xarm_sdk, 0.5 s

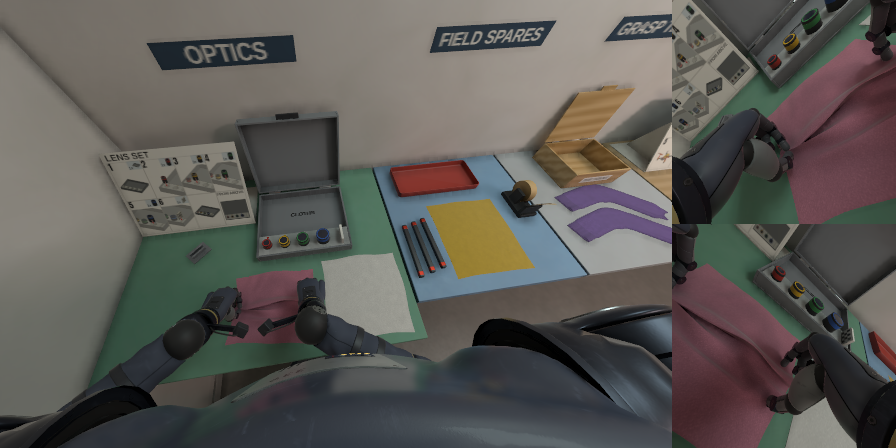R 307 45 815, 0 0 -100, 100 4 0, 35, tips 15 7 124, 16 70 125, 6 44 73, -10 40 65, -21 39 59. L 317 252 812, -1 0 -100, -99 14 1, 0, tips 16 -37 120, 17 -52 119, 6 -44 70, -10 -40 62, -21 -40 56. Base. Head -9 57. Camera 118 -11 1508, 54 -9 -84, -16 -99 0
right.set_servo_cartesian([307.5, 44.8, 814.7, 179.9, -0.2, 92.5])
right.set_gripper_position(309)
right.move_thumb(14.8, 7.1, 124.4)
right.move_index(15.7, 70.1, 124.8)
right.move_middle(6.1, 43.9, 73.3)
right.move_ring(-10.2, 40.3, 65.4)
right.move_little(-21.2, 39.1, 58.8)
left.set_servo_cartesian([316.7, 251.7, 811.8, 179.5, -0.2, -97.8])
left.set_gripper_position(0)
left.move_thumb(16.4, -37.3, 120.4)
left.move_index(17.4, -51.9, 119.0)
left.move_middle(6.3, -43.7, 69.5)
left.move_ring(-9.5, -40.3, 61.8)
left.move_little(-20.8, -39.5, 56.0)
base.move(0.0, 0.0, 0.0)
head.move(-9.0, 56.9)

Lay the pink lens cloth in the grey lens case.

right.set_servo_cartesian([307.6, 44.4, 812.4, 180.1, -0.1, 92.5])
right.set_gripper_position(0)
right.move_thumb(17.6, 49.9, 115.2)
right.move_index(19.4, 37.6, 114.8)
right.move_middle(6.2, 43.9, 67.1)
right.move_ring(-10.0, 40.1, 59.3)
right.move_little(-20.1, 39.2, 54.5)
left.set_servo_cartesian([317.5, 252.0, 811.0, 179.7, -0.2, -97.8])
left.move_thumb(16.2, -41.3, 121.6)
left.move_index(17.1, -51.9, 122.2)
left.move_middle(6.4, -43.7, 63.6)
left.move_ring(-10.4, -41.3, 57.1)
left.move_little(-21.1, -40.8, 51.8)
base.move(0.1, 0.0, 0.0)
